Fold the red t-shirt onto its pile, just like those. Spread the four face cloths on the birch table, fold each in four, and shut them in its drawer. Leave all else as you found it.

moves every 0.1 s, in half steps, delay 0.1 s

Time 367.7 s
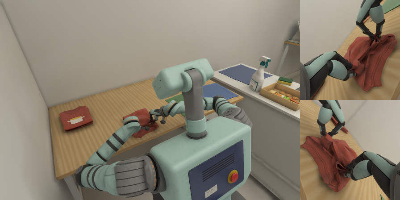C533 R498677456482597515424476561000t513530605i519542606m503543607e595647456 L469677439495597523520524405000t513468604i518458606m503460604e428665356

R502498497494500494500t500477500i497526500 L504496498494500499500t500525500i500474499m501475501
R502496497494500494500i498520499m501515499 L503496495492500498500i498478498
R500496496495500493500t500491499m500508499 L503496495492500498500t500509500i499490499m500491500
R501496494495500493500i499503500 L503496495492500498500i499497500m500496500
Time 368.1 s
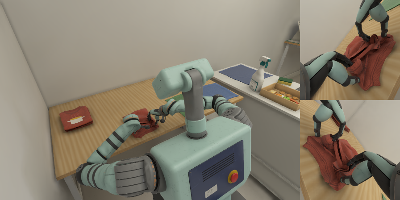C533 R498677455486598511423482561040t513512605i518566606m503565606e594646457 L470677438496598518520518404041t513488605i519434605m504435605e428665358

R504496493495500493500 L503498495492500498500
R504498493495500493500 L505498496489500498500
R501498494493500492500 L506498494489500498500
R501498494492500493500 L505498491492500498500
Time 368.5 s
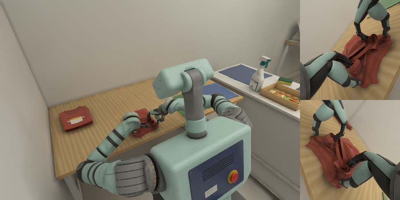C533 R499677454491599507422489562046t513510604i517569606m503569605e592644458 L471677438498599511520511403047t513491605i518431605m504431605e428663360

R502498492494500494500 L505498491492500498500
R502498492495500493500 L504498493492500498500
R502500492497500494500 L504498493492500498500
R501500494496500495500 L506498494494500499500
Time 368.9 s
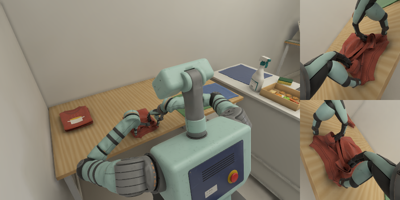C533 R499677453497600502422496562046t513510604i517569606m503569605e590642458 L471677436500600505520505402047t513491605i518431605m504431605e428662361

R503498495496500495500 L505498496496500500500
hold
hold
hold
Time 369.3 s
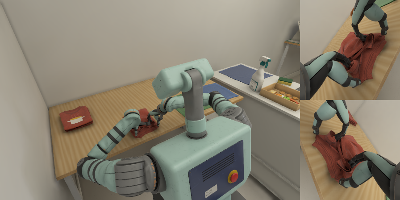C533 R500678452500600500422500562046t513510604i517569606m503569605e589641459 L472677435500600501520501402047t513491605i518431605m504431605e428661362

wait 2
R501502498501500503500 L500502496
R501506498502500504500 L500508496502502501500
R500508500504500505500 L501510498503502502500
R499508497 L501508498503500502500
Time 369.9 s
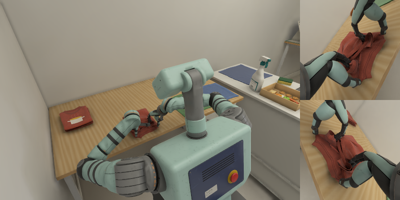C533 R499679452498600501422498562046t513510604i517569606m503569605e590642458 L472679435500600502519502402047t513491605i518431605m504431605e428662361

R499504497502500501500 L501504498
hold
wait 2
R501498498 L501498498
R501500498 L501500498m499501500
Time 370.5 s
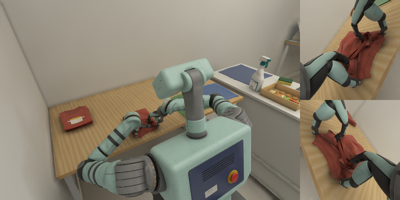C533 R499680452497600502422496562046t513510604i517569606m503569605e590644458 L472680435499600503520503402047t513491605i518431605m504431605e429663360

R501502498
R501502498
R501502498 L501500498
R501502498i501499499
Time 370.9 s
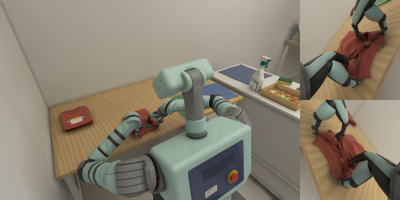C533 R499681452497600502422496562046t513510604i517569606m503569605e590645458 L472680435499600503520503402046t513491605i518431605m503432605e429663360

R501502498 Lm501500500
Rt500500501m500500501
hold
Lm500499500
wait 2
